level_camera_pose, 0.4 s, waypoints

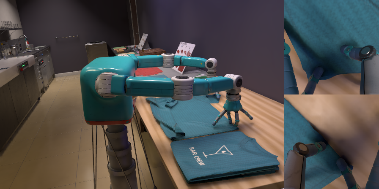R 390 542 1162, 0 100 2, 13 2 -99, 30, tips 0 -22 124, 96 0 109, 0 22 123, -96 0 108. L 408 541 1628, -1 100 -1, -98 -1 -18, 46, tips 0 29 123, 95 0 110, 0 -31 124, -96 0 108. Base. Camera 1357, -3 29 96, 99 11 0
R598635540500600502513502401030t500500500i500500500m500500500r500500500 L602635657499600499402499482046t500500500i500500500m500500500r500500500 B500500500

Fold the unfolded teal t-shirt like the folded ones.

R597633539499600506513506401050t500490499m500511499 L603633658495600498402495482052t500503500i501500499m500499500 B499500500
